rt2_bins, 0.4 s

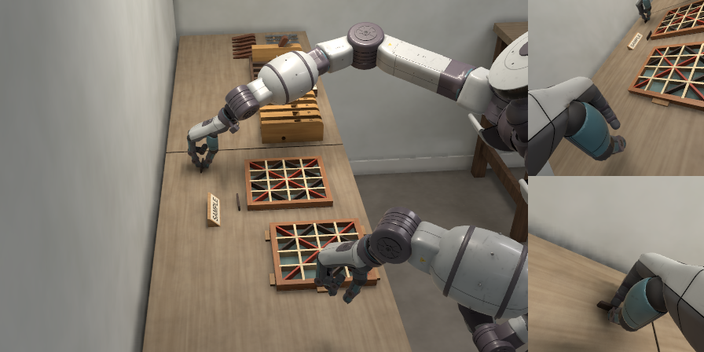R 997 -352 23, 8 -1 -100, 97 -25 8, 0, tips 21 47 153, 24 71 155, 9 54 93. L 682 381 135, 0 0 -100, -81 59 0, 5, tips 22 -40 153, 24 -76 155, 9 -55 93. Base. Camera 898 1373 1109, -5 -83 -55, -100 7 -2

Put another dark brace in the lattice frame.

0 128 128 135 128 128 128 255 128 129 128 128 126 128 128 128 124 128 128 128 128 128 128 245 128 128 128 128 128 128 128 128 128 128 128 128
